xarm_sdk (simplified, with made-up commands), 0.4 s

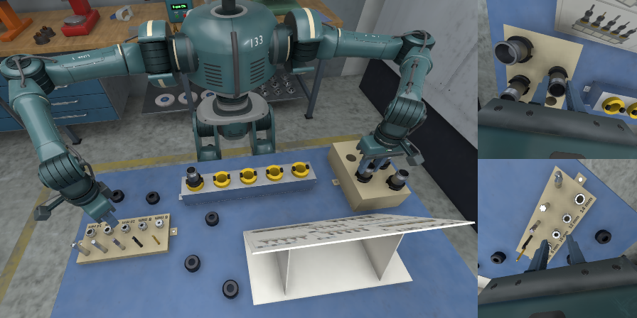R 428 -391 111, 0 0 -100, -71 -70 0, 34. L 386 357 127, 0 0 -100, -1 -100 0, 32. Base. Camera 760 -64 690, -64 6 -77, 13 99 -3
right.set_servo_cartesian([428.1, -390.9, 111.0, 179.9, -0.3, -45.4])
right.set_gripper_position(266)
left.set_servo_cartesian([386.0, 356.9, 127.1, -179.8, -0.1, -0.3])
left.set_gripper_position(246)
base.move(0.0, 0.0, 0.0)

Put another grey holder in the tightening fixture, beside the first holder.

left.set_servo_cartesian([385.7, 357.0, 153.0, -179.8, 0.0, -0.3])
left.set_gripper_position(156)
base.move(-0.2, -0.2, 0.0)
